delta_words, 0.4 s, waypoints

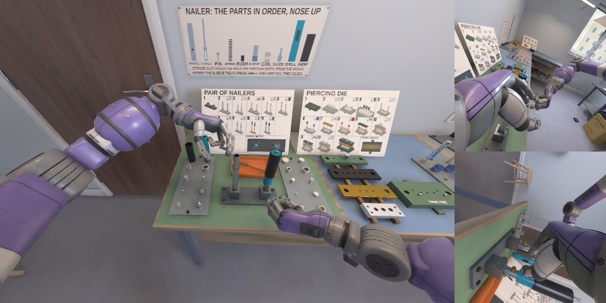R 146 410 236, -22 34 91, -97 0 -23, 12, tips 15 28 124, 15 66 125, 6 43 74, -10 40 66. L -24 267 291, 30 52 -80, -95 4 -32, 38, tips 15 -20 124, 23 -73 126, 6 -73 125, -10 -40 67. Base. Head 10 42. Camera 1295, 0 67 74, 100 0 0

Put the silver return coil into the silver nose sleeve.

R right 0 close 1t500500500i500500500m500500500r500500500 L left 21 down 18 away 10 tipaway 17 cw 1 tipleft 5 close 9t501492499i499505499m500506499r500500499 B500500500
